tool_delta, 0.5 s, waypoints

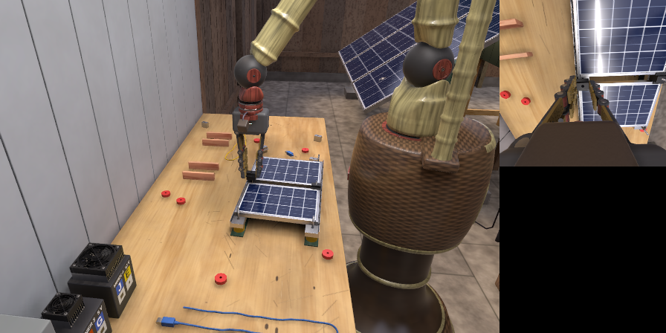R 1 493 899, 0 100 0, 98 0 -20, 26. Base. Camera 584, 0 47 88, 100 1 0

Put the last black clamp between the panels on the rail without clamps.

R500500505500500500488 B500500500
